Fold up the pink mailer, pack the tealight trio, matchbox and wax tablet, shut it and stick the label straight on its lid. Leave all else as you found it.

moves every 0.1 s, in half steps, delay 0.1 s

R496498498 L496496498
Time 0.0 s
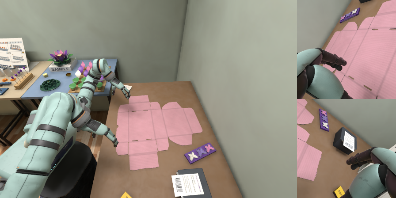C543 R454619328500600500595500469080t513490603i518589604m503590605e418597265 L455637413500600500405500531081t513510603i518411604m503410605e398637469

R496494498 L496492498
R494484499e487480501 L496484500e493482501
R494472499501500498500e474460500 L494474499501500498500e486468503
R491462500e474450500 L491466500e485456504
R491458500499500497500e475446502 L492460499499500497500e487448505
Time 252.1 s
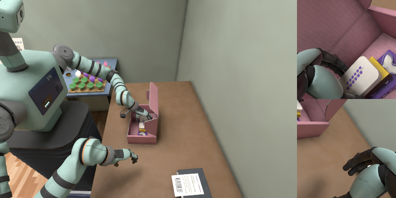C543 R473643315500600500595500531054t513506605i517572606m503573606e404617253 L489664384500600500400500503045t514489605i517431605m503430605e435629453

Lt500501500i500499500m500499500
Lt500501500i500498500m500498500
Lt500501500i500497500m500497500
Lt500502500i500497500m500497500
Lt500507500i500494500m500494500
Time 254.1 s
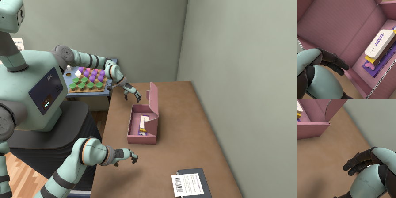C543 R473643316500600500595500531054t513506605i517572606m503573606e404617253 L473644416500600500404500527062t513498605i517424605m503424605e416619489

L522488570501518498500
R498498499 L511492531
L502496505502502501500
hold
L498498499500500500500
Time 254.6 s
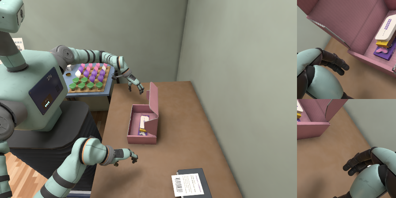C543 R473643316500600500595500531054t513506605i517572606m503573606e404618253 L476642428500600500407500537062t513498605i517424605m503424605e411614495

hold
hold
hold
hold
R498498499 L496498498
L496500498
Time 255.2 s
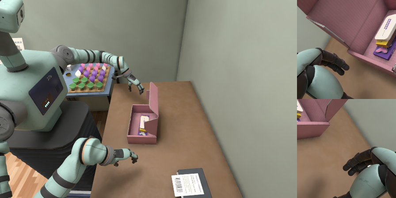C543 R473643316500600500595500531054t513506605i517572606m503573606e404618253 L476642428500600500407500537062t513498605i517424605m503424605e411615495

R496498498
hold
L498496499
R505500504504498502500t500497500i500504500m500503500 L503490499500498500500i500502500m500503500
R539508521519490512500t500491500i500509500m500509500 L526460496499494497500t500494500i500504500m500505500
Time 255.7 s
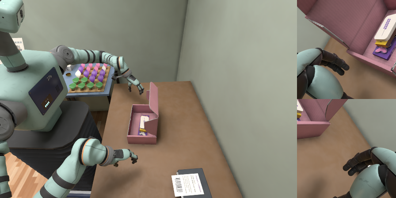C543 R473643315500600500595500531054t513506605i517572606m503573606e404618253 L476643428500600500407500537062t513498605i517424605m503424605e411614495

R574520536534480521500t500486499i500514499m500514499 L552428492499488493500t500492500i500504500e553476479
R591526542542476525500t500486498m500514499e567532562 L566414489499484493500t500498500i500505500m500505500e562470472
R594526545542478525500i500507499e574528576 L566410489497484492500t500498500i500504500
R590530550542478523500t500496499i500504499 L561408489498484490500t500498500
R579536554543478521500 L559410489498484490500
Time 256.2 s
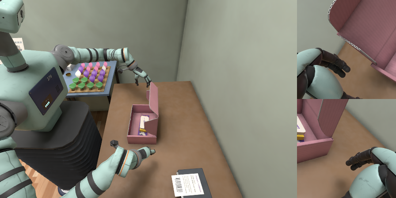C543 R494650327475592530586507550080t513490603i517588605m503589605e423624271 L492623426506600499403506525050t513493605i517430605m503430606e427605488

R555538570534482517500 L559414480498484490500
R532534586523488512500 L556418467498484490500t500498500i500503500m500502500
R511526596513494506500 L545434441499488493500t500500499i500501500m500501500
R492520595 L533454414499492493500t500497500i500502500m500502500
R490508559 L520468398500494496500t500500499i500499500m500499500e556484411
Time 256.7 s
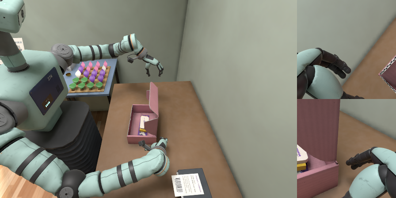C543 R504659350458578547578505562080t513490603i517587605m503590605e435626293 L508602415512599498401512512045t513490605i517432605m503432606e444594472

R495500517 L512480392
L503490388t500501500m500499500
L495496387
L492502388
L492508392
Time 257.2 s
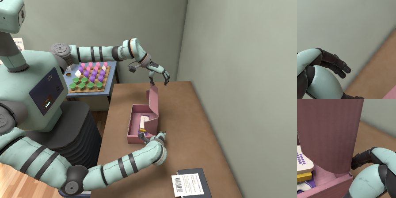C543 R503660354459578547579504562080t513490603i517588605m503590605e434627294 L510599385513599499401513510046t513490604i517432605m503431606e454589448

L492530403
R497496501 L492548418
L493534451
hold
hold
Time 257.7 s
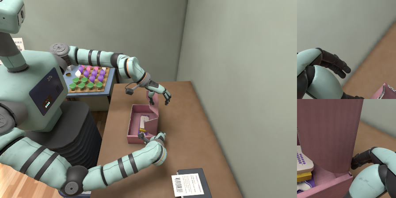C543 R503660354459578547579504562080t513490603i517588605m503590605e434627294 L510607364513599499401513510046t513490605i517432605m503431606e455591434

L497498503
hold
hold
L497498501
hold
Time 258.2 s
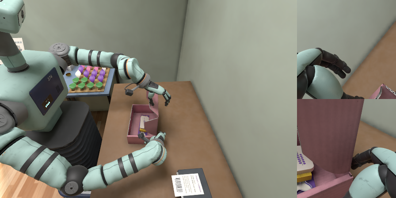C543 R503660354459578547579504562080t513490603i517588605m503590605e434627294 L510607364513599499401514510046t513490605i517432605m503431606e455591434

hold
hold
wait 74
R491496500 L488506503500502500500
R482496501 L472518503499504497500
R480496502498502499500 L446526505500502491500
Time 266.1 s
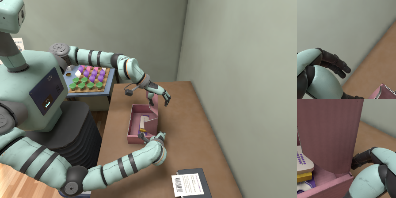C543 R502660354459578547579504562080t513489603i517588605m503590605e433628293 L508609365514599499402514511046t513490605i517432605m503431606e455593436

R482496501 L423532506497500486500
R488496502 L424538504498500484500
L436548503499500487500
R497498501i501501500 L449554502499500487500t500502500
L460554502498500484500
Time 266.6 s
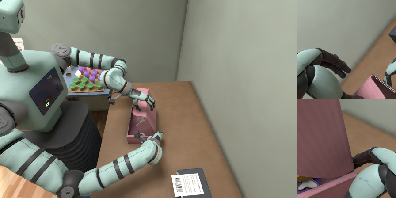C543 R499660355460579547579504561080t513489603i517589604m503590605e432629291 L491619365527596497404527511045t513489604i517432605m503431606e451605442

L469552502498500480500t500502500
L472548503498500475500t500503500
L471546503497500471500
L469544502497500471500
Ri501499500 L478528501497500481500t500496500i500503500
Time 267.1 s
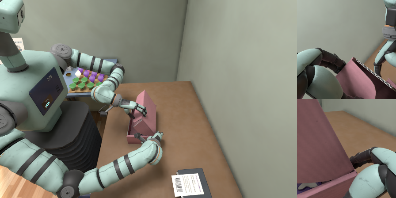C543 R499660355460579547579504561080t513489603i518590604m503590605e432629291 L484632366548587495413549510051t512491604i517427605m503428606e446617445

Ri500499500 Lt501489500i500506500m500504499
Lt501483499i500510500m500506499
Lt501482498i500511499
Lt501486498m500506499
Lt500495499i500505499
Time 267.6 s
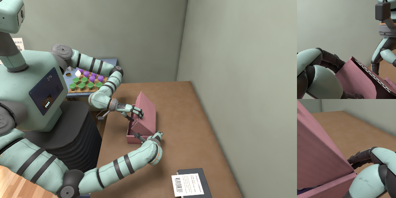C543 R499660355460579547579504561080t513489603i518589604m503590605e432629291 L482634366553585494416553510037t513482604i517433605m503433605e446618445

Lt500499500i500503500m500502500
Lt500501500i500502500
Lt500502500i500501500m500501500
hold
Lt500502500i501500500
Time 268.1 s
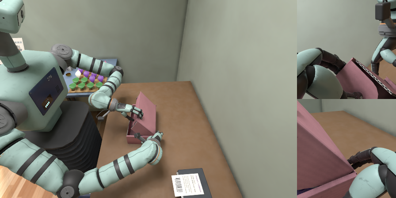C543 R499660355460579547579504561080t513489603i518589604m503590605e432629291 L482634366553585494416553510037t513483604i517433605m503434605e446618445

Lm501500500
hold
Lt500501500i499500500
Lm499500500
Lt500501501
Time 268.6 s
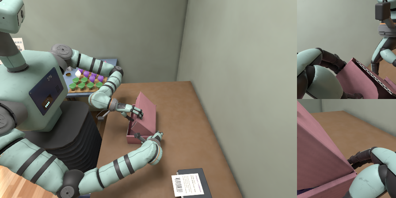C543 R499660355460579547579504561080t513489603i518589604m503590605e432629291 L482634366553585494416553510039t513485604i518433605m504434605e446618445

hold
R496496500 L493508501501500494500i500499500
R494496499 L477526503498500480500t500501500e489514504
R492498499502502501500 L466542503497502472500
L471546503497502477500
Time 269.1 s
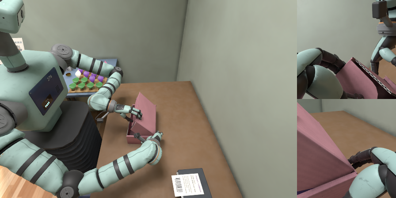C543 R499660354460579547579504561080t513489603i518590604m503590605e431629290 L479638366561579493421561509041t513486605i517432605m503433605e443621446

L482546501498500484500
Ri500497501 L493546501
L497540501501500507500e500502500
Ri500496501 L495528502503500529500e503494503
L492516503505500548500e502496505
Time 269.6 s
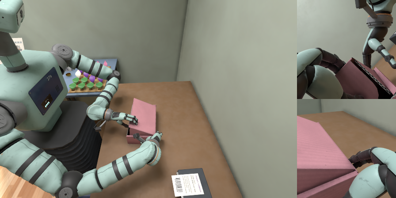C543 R498660354460578548580504560080t513489603i517591603m503590605e431629290 L475650366564577493424564509045t513489605i517431605m503432605e441625446

Ri501496501 L492510503508500556500e504494502
Ri501495501 L495506502507500555500e508492497
R497496501i500493502 L496502500504500545500
Ri500493502 L497502501506500537500t500502500m500499500
Ri500493502 L497502501505500535500t500503500
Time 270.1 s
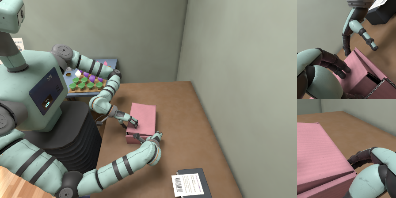C543 R498660354460578548580504560080t513489603i518586604m503590605e431629290 L472653367522598497403522512042t513487604i517432605m503432605e442624445

Ri500493502 L498506499503500534500
Ri500493502 L498512499505500535500m501499501e508486491
Ri500494501 L497512501504500530500
Ri500495501 L497504501502500516500
Ri500495501
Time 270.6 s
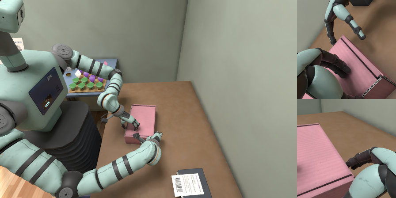C543 R498660354460578548580504560080t513490603i518580606m503590605e431629290 L471655367492600501401492512046t513490604i517432605m504431605e444621443

Ri500496501 Li501500500
hold
Ri500497500
R496496498 L497500501
R503476477i500498500 L498470510
R510450448498500499500i500496501 L500432526m499499500
R499436432486506492500i500507499 L502436555501504498500m499500500
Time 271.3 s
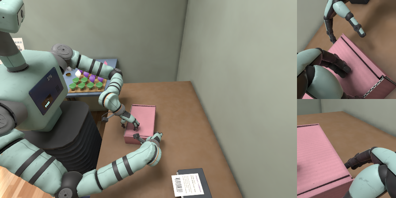C543 R499656350460578547580504560080t513490603i517577606m503590605e431626287 L471651368492600501401492512046t513490604i518431605m504431606e445618445

R478434430472514484500i500511498 L505466585499508497500i499500500
R453448432466518479500 L506484603499512497500
R435466435464518478500i500506498e442484418 L505492609500514496500
R422480438463518480500e436486426 L506494607500514496500
R420488439461520479500e434480432 L507494605500514496500
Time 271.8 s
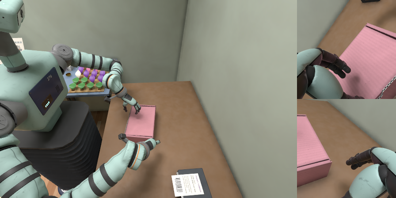C543 R490644330482594527589504546080t513490603i518588604m503590605e418620264 L473644393495600500403495522046t513490604i517431605m503431606e435616472

R420490439463520480500e433476438 L508496606500512496500
R421492440465518480500e435474448 L507496605500512496500
R445494461475512487500 L507494605500514496500
R478496486 L508494602500514496500
R496500498497500501500 L505498568500510496500
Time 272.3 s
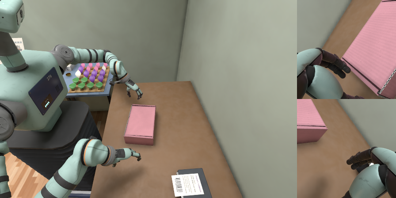C543 R473642316501600501595499531080t513490603i518589604m503590605e404615252 L475643422499600500406499535046t513490604i517431605m503431606e414608496

L502498525
hold
hold
L496498498
hold
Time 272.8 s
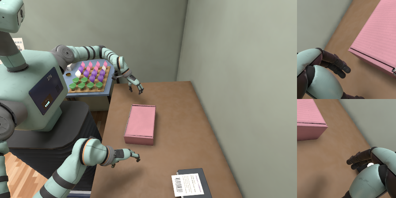C543 R473643315500600500595500532080t513490603i518589604m503590605e404615252 L476643428501600500407501538046t513490604i517431605m503431606e412607498

R497496501
hold
hold
hold
hold
hold
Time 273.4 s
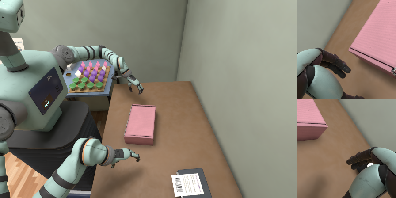C543 R473643316500600500595500532080t513490603i518589604m503590605e404615252 L476643428500600500407501538046t513490604i517431605m503431606e412607498

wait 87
B498493509
B495480525
B491466541
B489456552
B488450559
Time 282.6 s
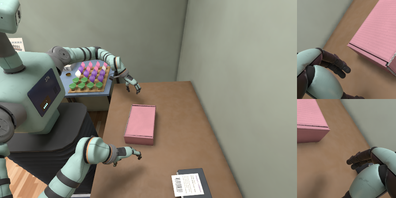C543 R475643316500600500592500540080t513490603i518589604m503590605e414615244 L468643429500600499404501529046t513490604i517431605m503431606e394607489

B488451559
B490457553
B492467541
B495480524
hold
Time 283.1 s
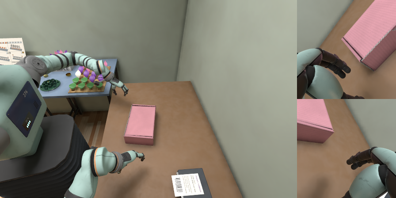C543 R479643313500600501582499557080t513490603i518589604m503590605e432615235 L451643422501600500401500510046t513490604i517431605m503431606e369607472

hold
hold
hold
hold
hold
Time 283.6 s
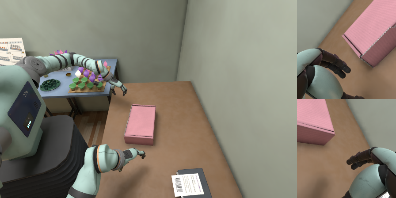C543 R479643315500600500582500557080t513490603i518589604m503590605e432615234 L450643424501600500400501510046t513490604i517431605m503431606e369607472

hold
hold
hold
hold
hold
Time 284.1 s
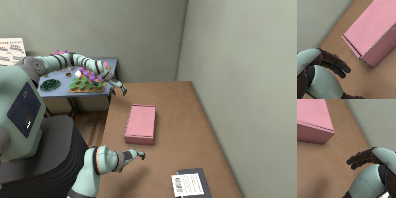C543 R479643314500600500582500557080t513490603i518589604m503590605e432615234 L450643423501600500400501510046t513490604i517431605m503431606e369607472

hold
hold
hold
hold
hold
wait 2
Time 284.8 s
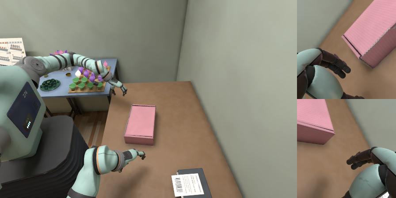C543 R479643314500600500582500557080t513490603i518589604m503590605e432615234 L450643423501600500400501510046t513490604i517431605m503431606e369607472

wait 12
R531494483503514488500t500507501i500493501m500496500
R567492466508530477500t500513501i500487501m500491500
R578492460510534472500t500516501i500484501m500487500
R578494460510534472500t500513500i500487500m500487500
R578492460508536471500t500513500i500487500m500487500
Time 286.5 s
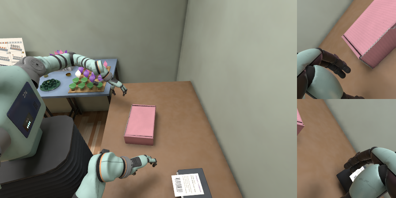C543 R496642307519598505591481536058t513505604i518573605m503578605e428619234 L450643423501600500400501510046t513490604i517431605m503431606e369607472

R578492462508536471500t500514500i500487500m500488500
R577492464508534471500t500507500i500489500m500488500
R574492465507532473500t500505500i500495500m500489500
R544494478503520482500t500503500i500497500m500495500
R512496492501508492500m500496500
